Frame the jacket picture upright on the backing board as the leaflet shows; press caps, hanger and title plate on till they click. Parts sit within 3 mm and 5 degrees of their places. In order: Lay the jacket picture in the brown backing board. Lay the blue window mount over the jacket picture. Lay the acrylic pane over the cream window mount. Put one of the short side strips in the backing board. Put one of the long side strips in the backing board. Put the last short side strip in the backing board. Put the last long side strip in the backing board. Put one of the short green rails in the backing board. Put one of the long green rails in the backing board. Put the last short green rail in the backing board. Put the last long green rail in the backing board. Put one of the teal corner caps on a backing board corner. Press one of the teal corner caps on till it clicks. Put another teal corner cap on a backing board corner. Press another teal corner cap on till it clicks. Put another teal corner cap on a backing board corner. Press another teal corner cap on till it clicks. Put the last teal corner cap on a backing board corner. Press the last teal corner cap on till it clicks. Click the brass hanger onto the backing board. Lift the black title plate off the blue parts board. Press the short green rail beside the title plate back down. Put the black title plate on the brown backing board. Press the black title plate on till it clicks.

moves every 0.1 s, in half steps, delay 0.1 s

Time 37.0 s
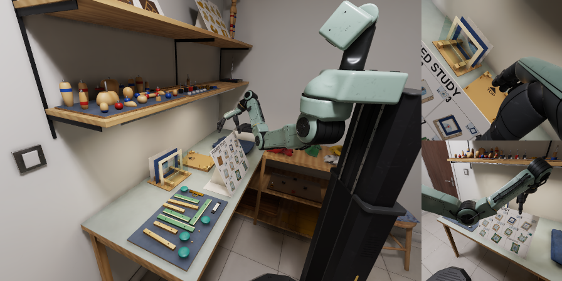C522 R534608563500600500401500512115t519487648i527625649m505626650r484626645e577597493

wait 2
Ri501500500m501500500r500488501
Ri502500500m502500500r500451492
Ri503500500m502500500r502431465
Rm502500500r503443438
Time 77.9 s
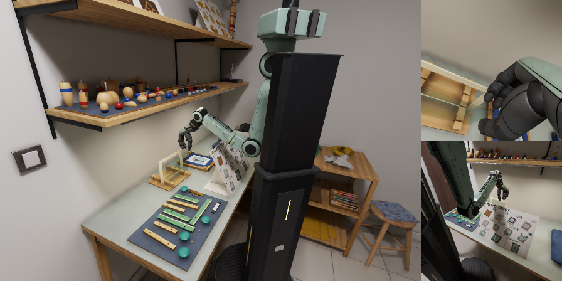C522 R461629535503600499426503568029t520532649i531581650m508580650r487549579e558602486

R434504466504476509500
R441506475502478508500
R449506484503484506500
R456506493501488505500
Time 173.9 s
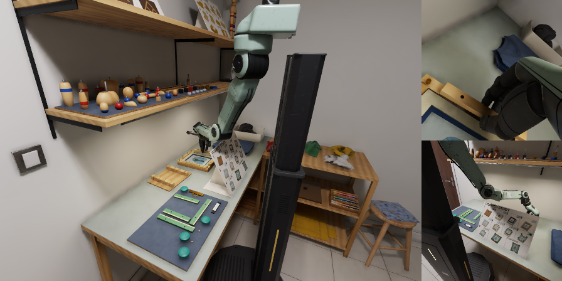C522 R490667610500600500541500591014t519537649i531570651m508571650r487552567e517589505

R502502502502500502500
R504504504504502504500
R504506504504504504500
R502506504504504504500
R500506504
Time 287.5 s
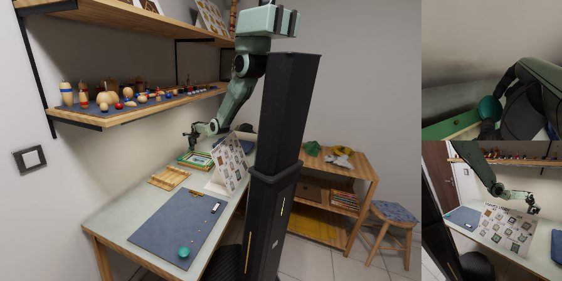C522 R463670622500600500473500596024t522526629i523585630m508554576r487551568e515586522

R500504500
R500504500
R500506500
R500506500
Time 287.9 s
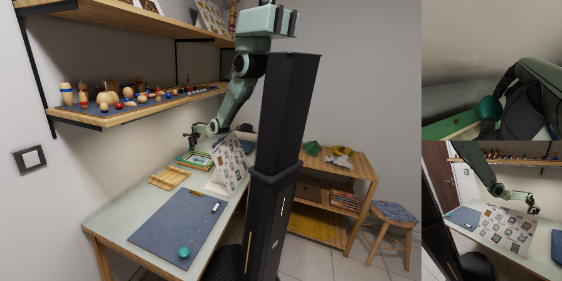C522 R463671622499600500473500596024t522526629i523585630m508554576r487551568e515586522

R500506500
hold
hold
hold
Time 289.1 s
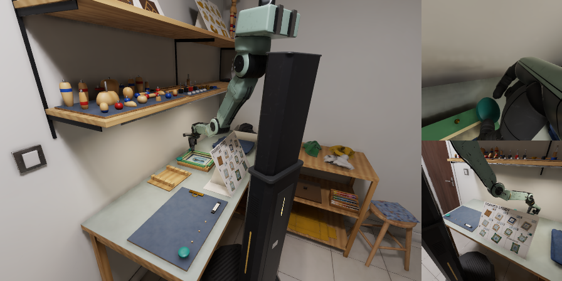C522 R463670622499600500473499596027t522524629i523586631m508554576r487551568e515586522

R494478516508500503500t496495506i497507507m500500507r500499506
R491482524511500504500m500500507r500499507
R489488531512500503500t499499501m500500506r500499506
R490494533514500503500m500499505r500499504
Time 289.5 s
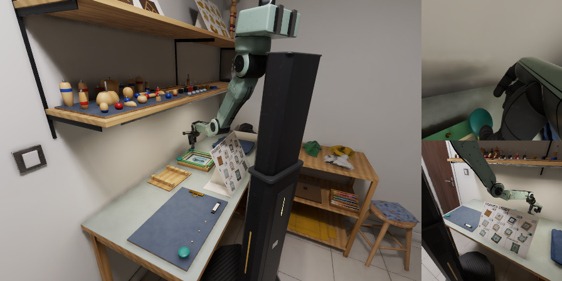C522 R462666626497600507473492596037t518518636i520595638m508553585r487549576e516587521

R493502523512500503500t502500501r500499502
R496508511
R499510503
R499510503
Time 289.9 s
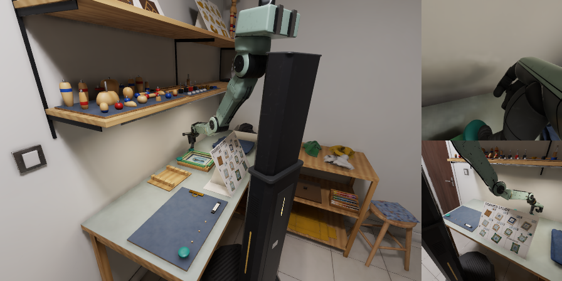C522 R460667631495599513473486595037t520518637i520595638m508552589r487548579e514584524

R500512500
R502514499
R502518499
R499520498
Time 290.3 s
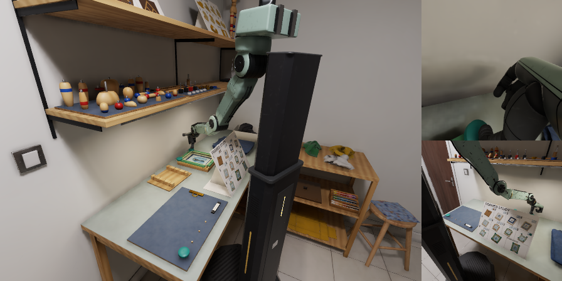C522 R460668631495599514473486595035t520519636i520595638m508552589r487548579e513583526

R501518497t501498501
R502516499t502498502
R502500499t502497502
R502484499
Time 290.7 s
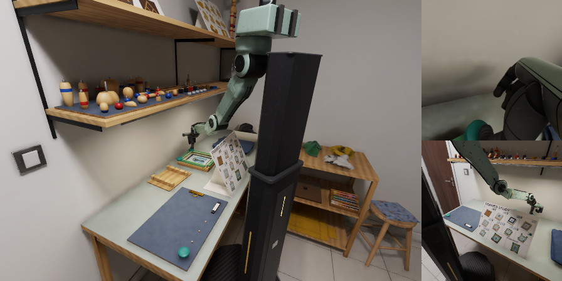C522 R460668631496599513473486595035t519519636i520595638m508552589r487548579e513582527

R499484498503500501500t502497502
R501490497t500499500
Rt499501499
hold
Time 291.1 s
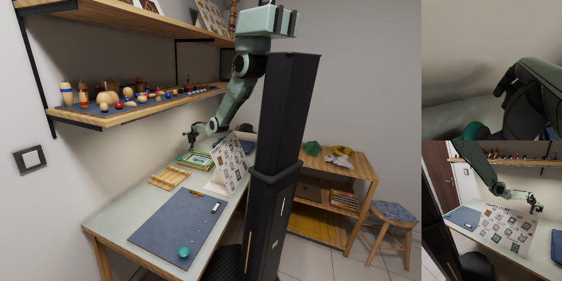C522 R460665631495599514473485595038t521516638i520595638m508552589r487548579e514585524

hold
hold
R500502500
R501500502
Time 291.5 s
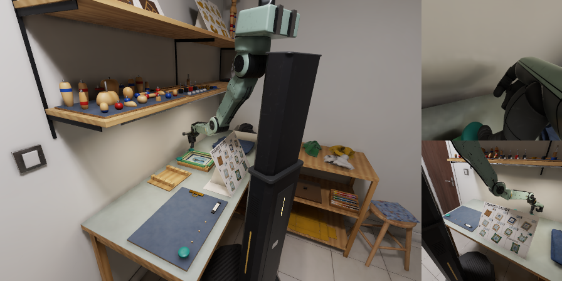C522 R460666631495599514473485595037t520518637i520595638m508552589r487548579e514585524

hold
hold
hold
R499488498t500501499i500499499
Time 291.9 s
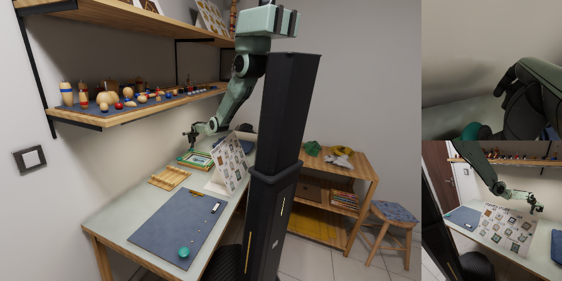C522 R460666631495599514473485595037t520518637i520595638m508552589r487548579e514584524

R499474494
R502460484499496498500
R503454472497494499500
R503446462496492500500
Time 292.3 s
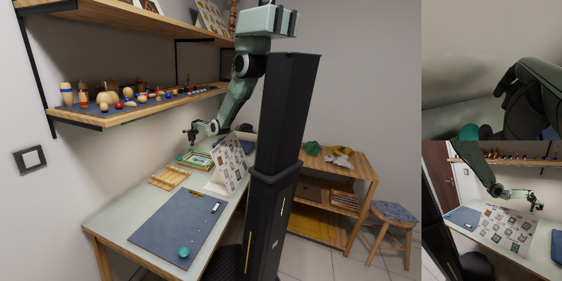C522 R461659629495599514471486595035t520519636i520594637m508552589r487548579e516587521

R504444450495490498500
R504440439495488498500
R503438431493484499500
R501436421493482499500
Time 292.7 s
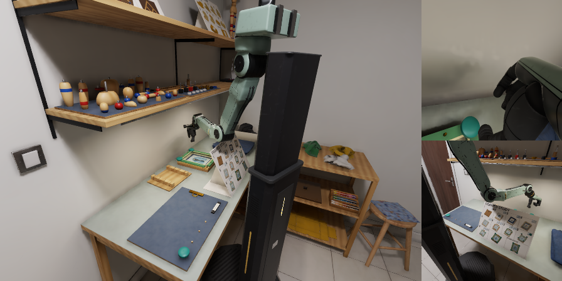C522 R462646617495599511464488592035t520519636i520594637m508552589r487548579e521593511

R498436411494480496500
R494440402494478496500
R488448398495476498500
R482460394496476500500
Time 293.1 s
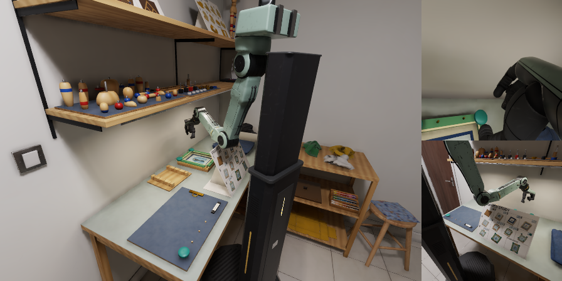C522 R461632597496600507450492586035t520519636i520594637m508552589r487548579e526598499

R478472390497474499500
R475480387498472501500
R470488386498472501500
R468494387498474501500
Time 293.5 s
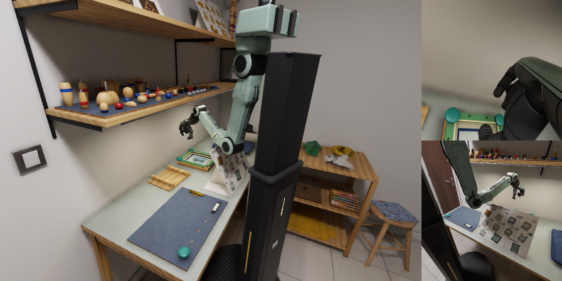C522 R457626572494600507434491574035t520519636i520594637m508552589r487548579e531602487

R468498387498474501500
R470500386498472501500
R470502386497472499500
R472502386496472500500
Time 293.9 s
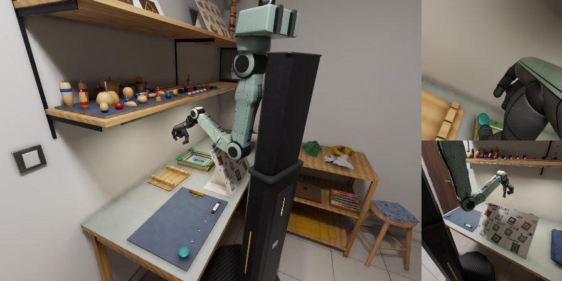C522 R450625547493600506420491560035t520519636i520594637m508552589r487548579e538603476

R472504386496472500500
R474506385497472497500
R478506385497470497500
R480508384497470497500
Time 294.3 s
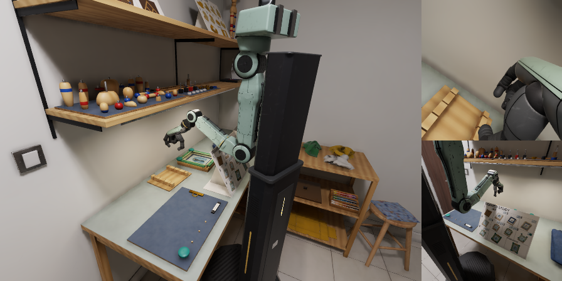C522 R445626522494600504409493542035t520519636i520594637m508552589r487548579e545603470

R484510383497472497500
R488512383497472499500
R493514383496472500500
R497520383497474497500
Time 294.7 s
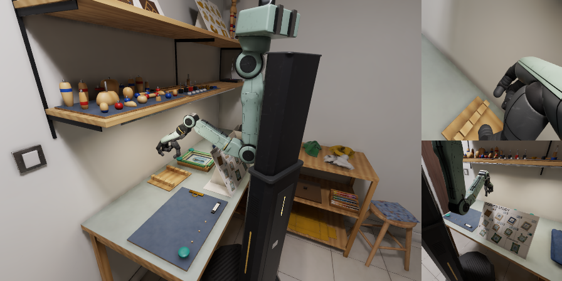C522 R442628496495600502402495521035t520519636i520594637m508552589r487548579e551603469

R500524384497474499500
R504528385497474499500
R508534388497474497500
R510540389497474499500
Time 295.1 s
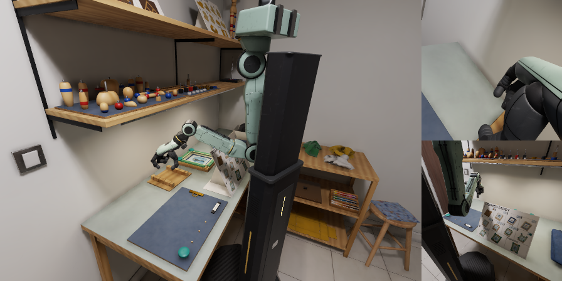C522 R443633471497600501400497502035t520519636i520594637m508552589r487548579e557602471

R514548391497476499500
R515552393497476499500
R514556396497476499500
R512560399497476499500
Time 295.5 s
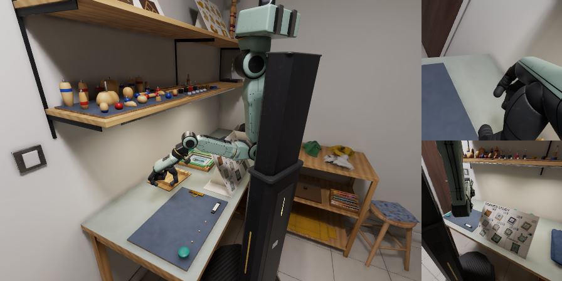C522 R446643447498600501401498484035t520519636i520594637m508552589r487548579e559602476

R513562400497478497500
R515560409497480497500
R512556418497482499500
R509548431497484499500
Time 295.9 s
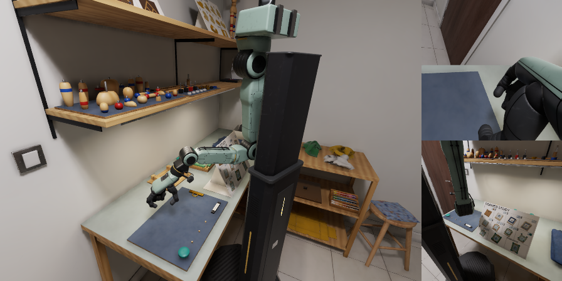C522 R449656427500600501405500468035t520519636i520594637m508552589r487548579e555602478

R508542444497486499500
R507534456498490501500
R505526467498492501500
R504516479
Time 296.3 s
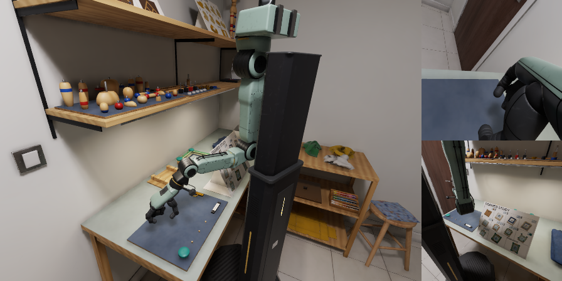C522 R451665415500600501408500460035t520519636i520594637m508552589r487548579e550603477

hold
hold
R500500500
hold
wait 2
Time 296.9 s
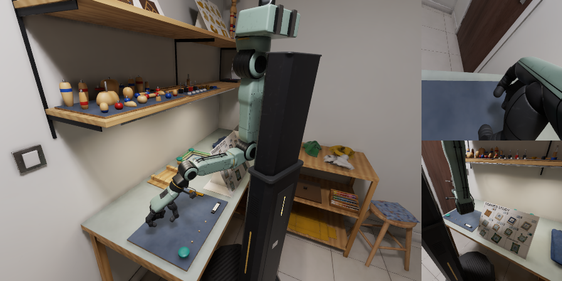C522 R452666413500600500409500459035t520519636i520594637m508552589r487548579e549603477

R499500498
hold
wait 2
B500500504
B500500515
